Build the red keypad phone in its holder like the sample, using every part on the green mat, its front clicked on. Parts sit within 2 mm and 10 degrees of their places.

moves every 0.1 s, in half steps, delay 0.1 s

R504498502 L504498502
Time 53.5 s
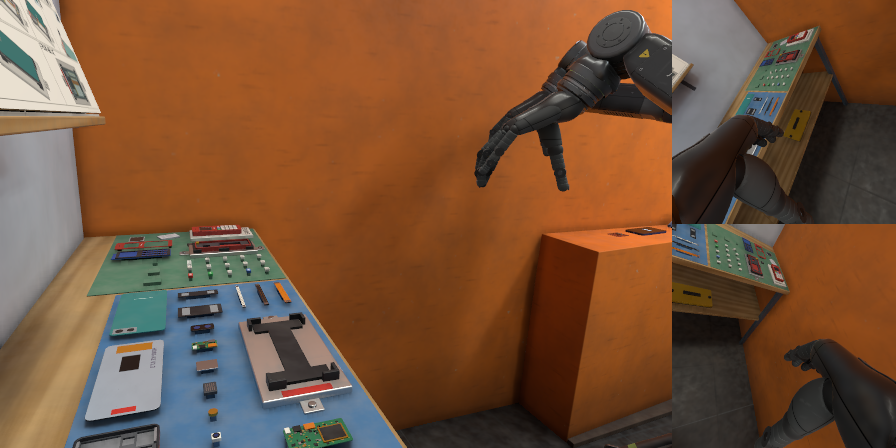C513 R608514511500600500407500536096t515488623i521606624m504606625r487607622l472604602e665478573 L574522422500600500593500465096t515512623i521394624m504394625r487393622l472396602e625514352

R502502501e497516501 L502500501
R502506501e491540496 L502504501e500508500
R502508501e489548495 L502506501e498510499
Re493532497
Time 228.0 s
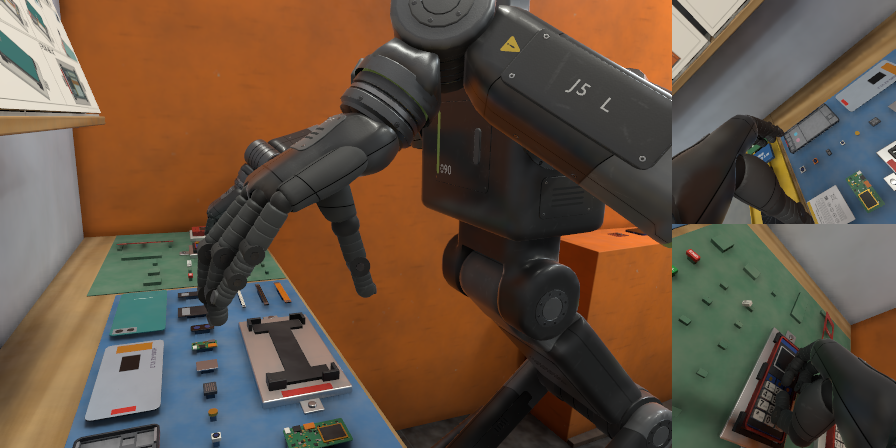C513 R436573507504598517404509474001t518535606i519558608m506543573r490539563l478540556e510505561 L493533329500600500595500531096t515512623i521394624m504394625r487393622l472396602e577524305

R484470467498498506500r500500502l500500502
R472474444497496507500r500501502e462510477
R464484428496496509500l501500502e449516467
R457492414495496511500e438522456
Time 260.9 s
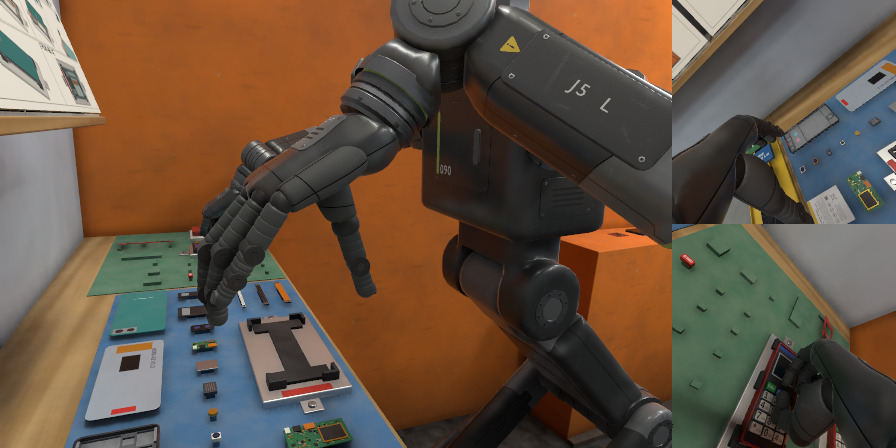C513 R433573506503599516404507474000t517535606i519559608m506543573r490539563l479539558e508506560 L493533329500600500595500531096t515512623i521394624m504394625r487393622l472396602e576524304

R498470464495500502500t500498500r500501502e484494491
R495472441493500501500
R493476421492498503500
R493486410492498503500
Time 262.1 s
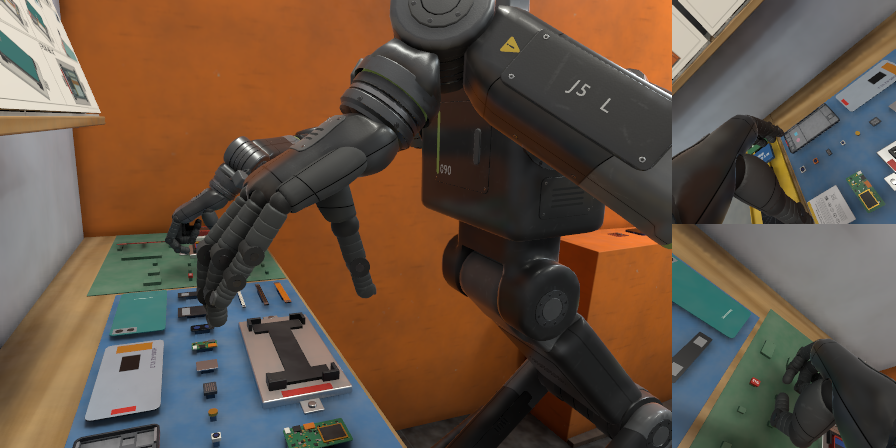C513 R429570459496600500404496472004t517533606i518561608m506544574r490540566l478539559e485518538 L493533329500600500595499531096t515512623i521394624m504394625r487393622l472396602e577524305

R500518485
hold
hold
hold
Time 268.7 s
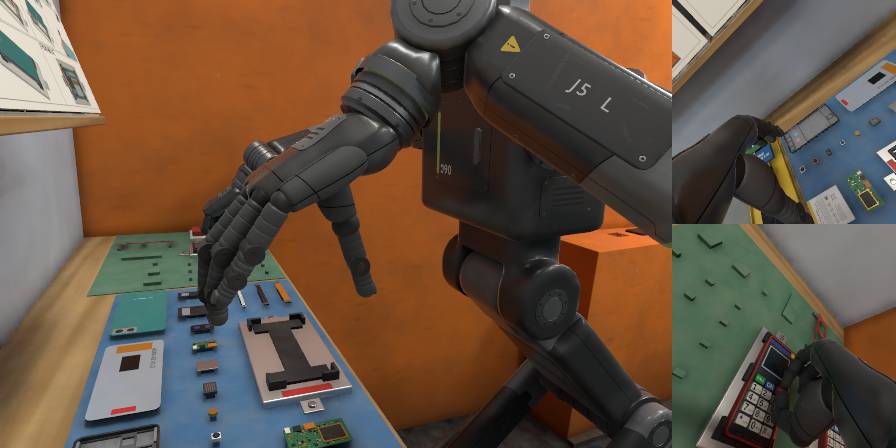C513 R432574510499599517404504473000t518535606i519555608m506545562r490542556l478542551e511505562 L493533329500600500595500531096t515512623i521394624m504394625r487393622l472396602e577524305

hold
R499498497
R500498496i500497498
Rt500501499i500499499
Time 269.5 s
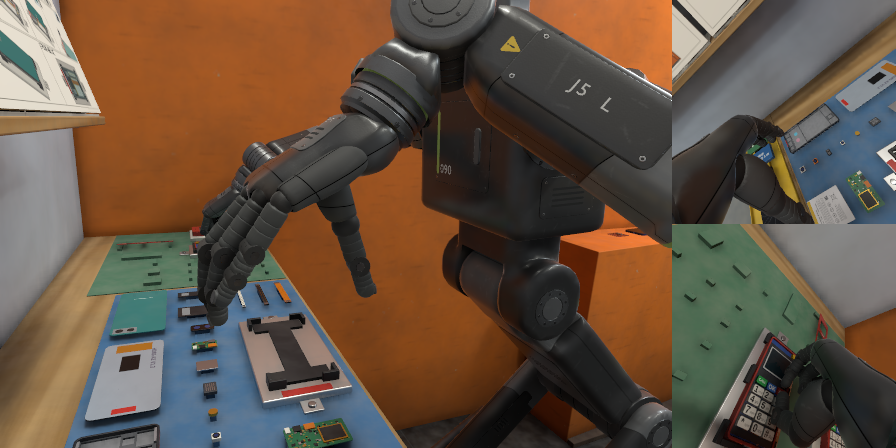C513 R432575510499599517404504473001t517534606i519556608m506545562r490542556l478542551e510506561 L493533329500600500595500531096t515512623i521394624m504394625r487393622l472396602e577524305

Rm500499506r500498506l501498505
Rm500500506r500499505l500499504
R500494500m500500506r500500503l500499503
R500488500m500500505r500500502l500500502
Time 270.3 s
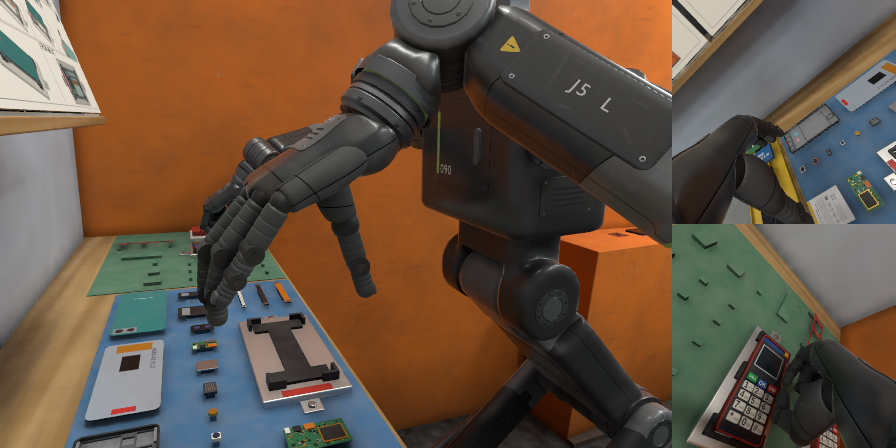C513 R431571513499599517404504473000t518537606i519557607m506544573r490540565l479539559e512504562 L493533329500600500595500531096t515512623i521394624m504394625r487393622l472396602e577524305

Rt500502499i500498499m500500498r500500498l500500499
Rt500498500i499500500m500500501r501500500l500500501
Rt500501499i500498499m500499500r500500499l501500500
Rt500501501i500500501m500500502r500500501l500500501
R500498500t500501500i500499500m499500500
R500500500499500502500t500504499i500497499m500500497r500500498l500500498
R502502494489496504500t500500501i500500501m500500501r500500501l501500500
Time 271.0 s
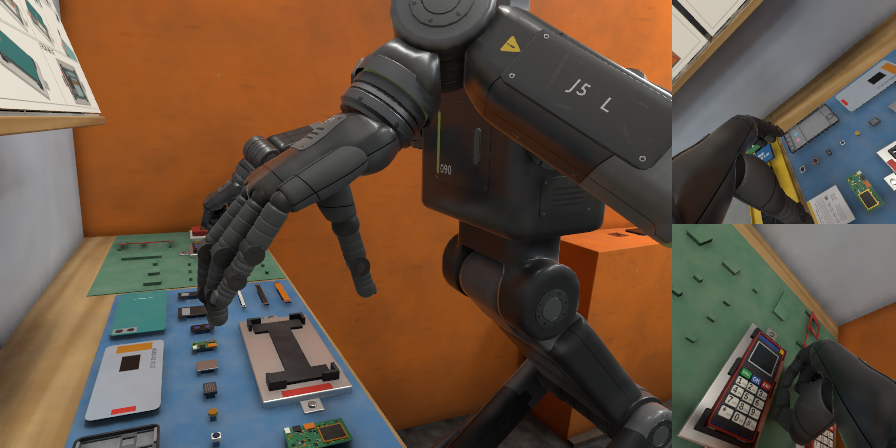C513 R431571514499599517404504473000t518538606i519556608m506543574r490540565l478539560e513504563 L493533329500600500595500531096t515512623i521394624m504394625r487393622l472396602e577524305

R506504487479492508500i500501501r500500501
R506504485473490512500t500499501m500500502l500500501
R506504485473490512500
R504504491482492507500
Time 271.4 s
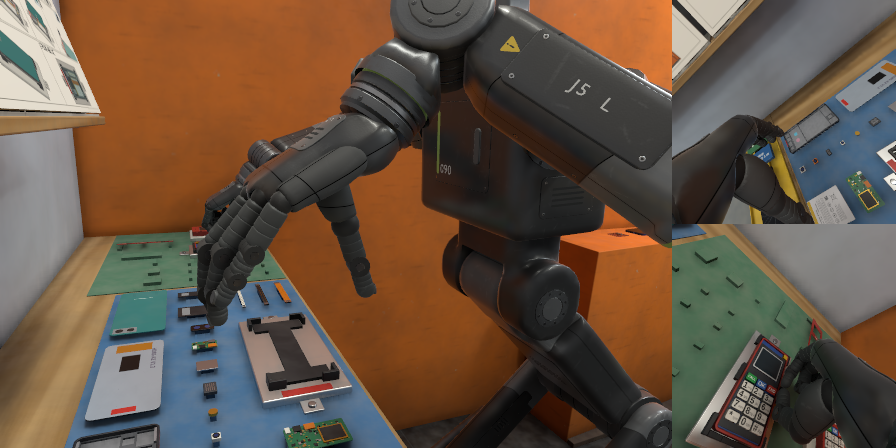C513 R432572511493600505405495469000t518539607i519556608m506543574r490540566l479539559e516502564 L493533329500600500595500531096t515512623i521394624m504394625r487393622l472396602e577524305

R502504496
R500504500
R500506500
R500506500
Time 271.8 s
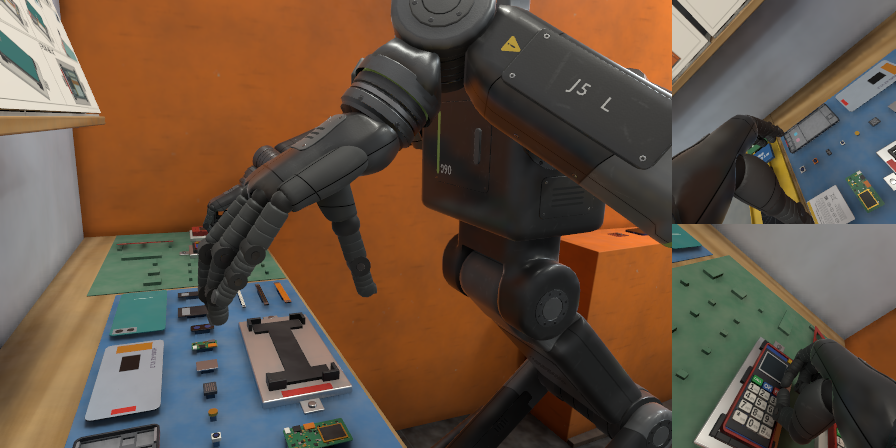C513 R432573510490599496407489466000t518539607i519556608m506543574r490540566l479539559e518501565 L493533329500600500595500531096t515512623i521394624m504394625r487393622l472396602e577524305

R501506498
R501504498500502500500
hold
R502500501
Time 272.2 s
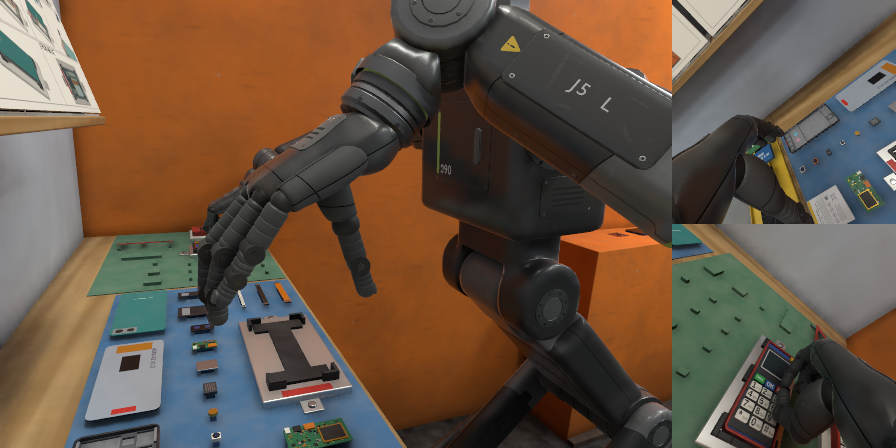C513 R432575510490599496406489467000t518539607i519556608m506543574r490540566l479539559e517501565 L493533329500600500595500531096t515512623i521394624m504394625r487393622l472396602e577524305

hold
R503498499500502500500
R503500499
hold
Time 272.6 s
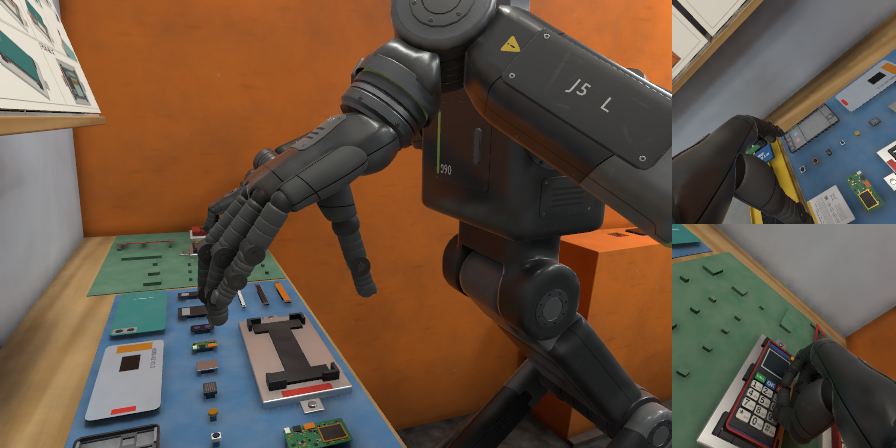C513 R432575510490599496406489467000t518539606i519556608m506543574r490540566l479539559e518501565 L493533329500600500595500531096t515512623i521394624m504394625r487393622l472396602e577524305

hold
R500492500t500499500
R499486502
R496480514
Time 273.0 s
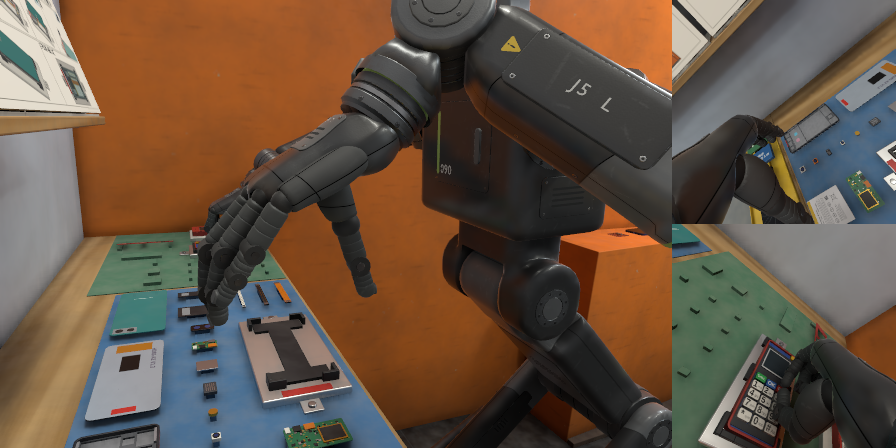C513 R432574510490599496406490467000t518539606i519556608m506543574r490540566l479539559e518501565 L493533329500600500595500531096t515512623i521394624m504394625r487393622l472396602e577524305

R491478527
R493484521
R496494509
hold
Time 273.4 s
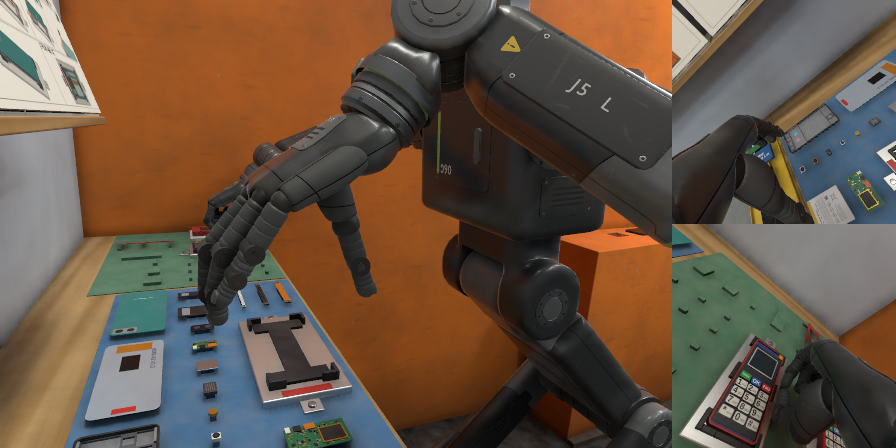C513 R431571514490599496406489467000t518538606i519556608m506543574r490540566l479539559e520500566 L493533329500600500595500531096t515512623i521394624m504394625r487393622l472396602e577524305

hold
R501498498
R500490500501500498500t500494500i499506500
R497476501503500493500t500489500i499511499
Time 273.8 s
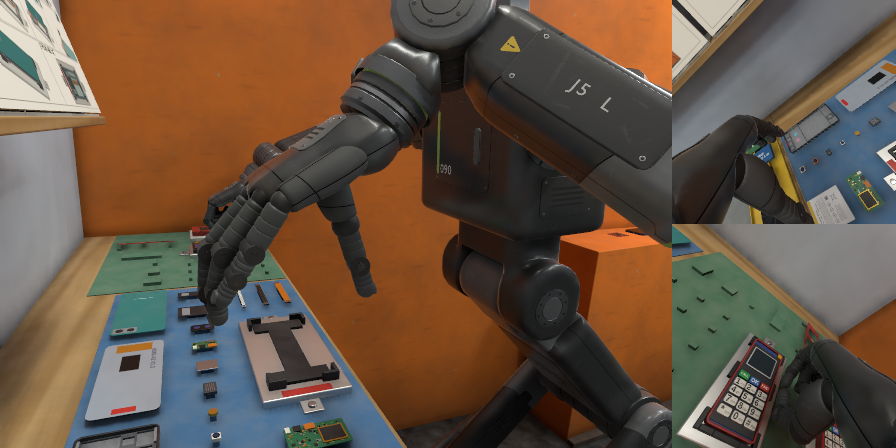C513 R431571514491599497406490467000t518537606i519557608m506543574r490540566l479539559e520500566 L493533329500600500595500531096t515512623i521394624m504394625r487393622l472396602e577524305

R490468502505500489500t499488502i498512500
R482468505506498485500
R482476507506498487500t499496500
R490486502t500499499
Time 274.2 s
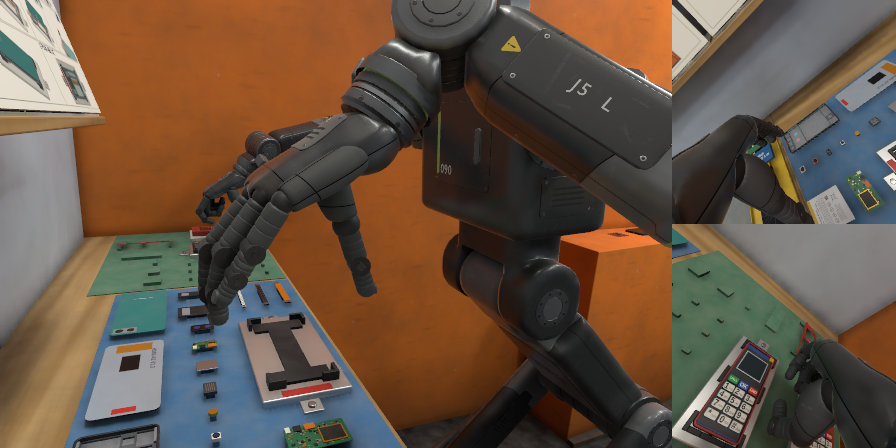C513 R429565515499600500406500466016t517525608i517569608m506543574r490540566l479539559e517501565 L493533329500600500595500531096t515512623i521394624m504394625r487393622l472396602e577524305

hold
R500498500
hold
hold
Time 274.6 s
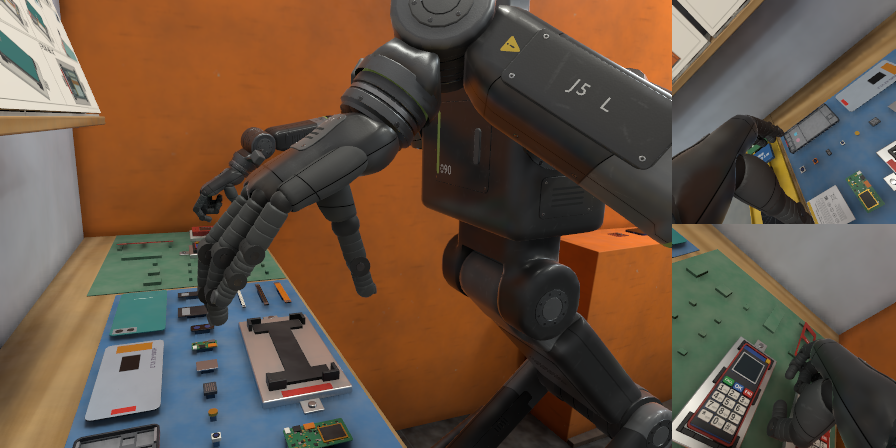C513 R428564516500600500406500466016t517525607i517569608m506543574r490540566l479539559e516501564 L493533329500600500595500531096t515512623i521394624m504394625r487393622l472396602e577524305

R501498498 L500504500
R501496498e502506501 L500512500e498512499
Re504514502 L501520498e497520497
Re506522502 L499526497e495528496
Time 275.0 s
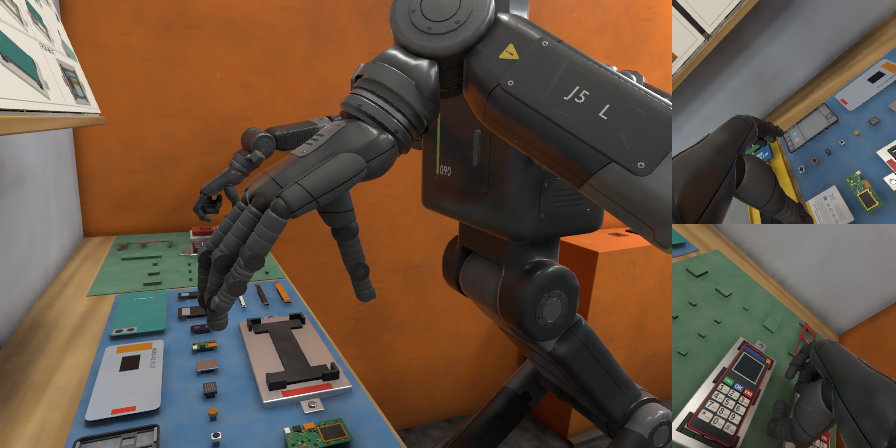C513 R428564516500600500406500466016t517525607i517569608m506543574r490540566l479539559e516501564 L493535329501600500595499531096t515512623i521394624m504394625r487393622l472396602e577525305

Re506526502 L499530497e495532496
R500496500e506530502 L501536498e495536496
Re504534502 L501540498e496538494
Re504536502 L500540500501500498500e496540494
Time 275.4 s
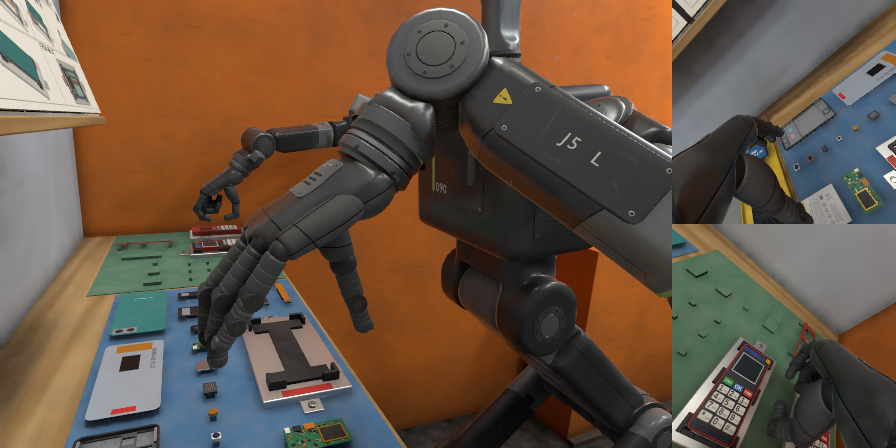C513 R428564516500600501406500467016t517525607i517569608m506543574r490540566l479539559e517509565 L493543329501600500595499531096t515512623i521394624m504394625r487393622l472396602e576533303

Re504536502 L500540500e496540494
Re502536501 L500538500e498538495
R503500499e502534501 L500536500e499536493
Re500530500 L503530499e499530493
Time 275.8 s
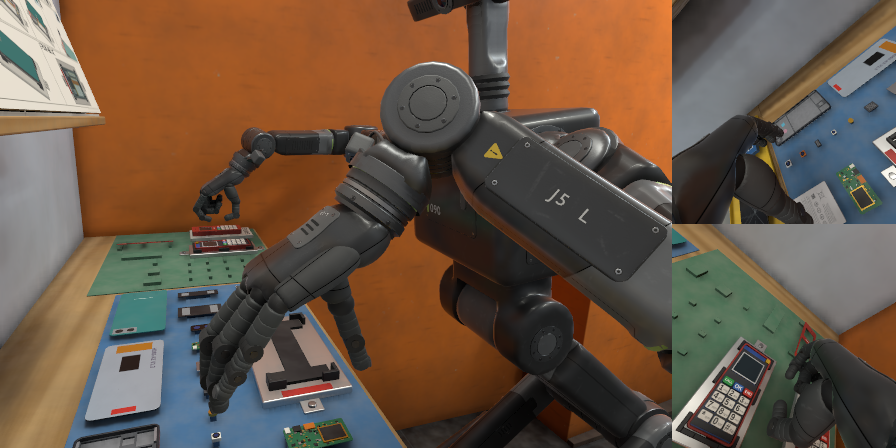C513 R428564516500600500406500466016t517525607i517569608m506543574r490540566l479539559e518516565 L493552329501600500595499531096t515512623i521394624m504394625r487393622l472396602e575541302

R500502500e498526499 L503524499e501524494
Re498520499 L503516499499500502500e501516494
L502508501
hold
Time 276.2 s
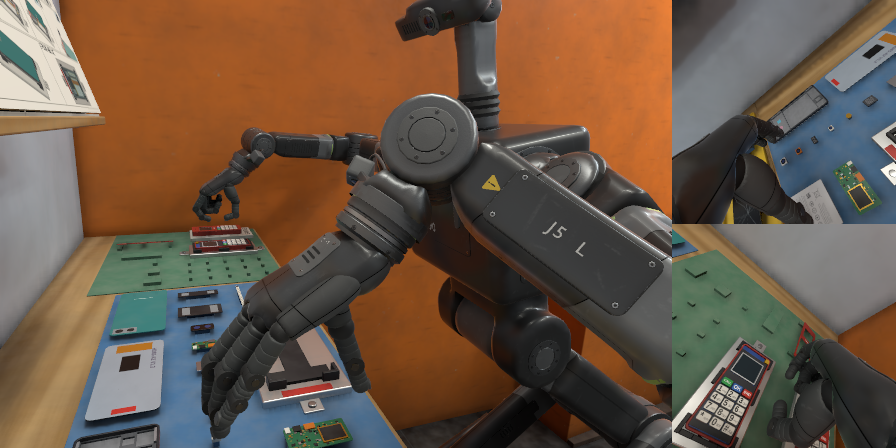C513 R428565516500600501406501466016t517525607i517569608m506543574r490540566l479539559e517520565 L493556329501600500595499531096t515512623i521394624m504394625r487393622l472396602e575545301

R501496498
hold
L501500498
hold
hold
